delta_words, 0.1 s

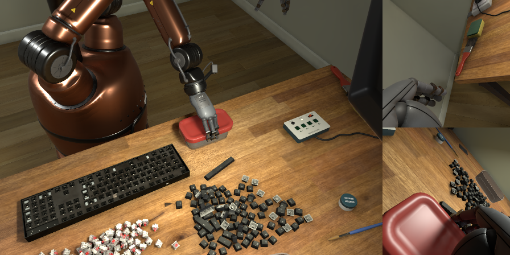R 48 716 673, 2 100 6, 44 4 -90, 81, tips 13 -17 101, 17 87 105, 3 84 105, -11 85 102. L 282 566 1098, 0 100 0, -97 0 24, 81, tips 13 10 103, 18 -89 104, 3 -89 105, -11 -90 102. Camera 770, 0 73 68, 100 0 0

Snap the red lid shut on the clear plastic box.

R right 1 down 7 near 2 tipaway 0 close 6t500524504i500487503m501488500r501496501 L right 2 down 1 near 1 tipaway 0
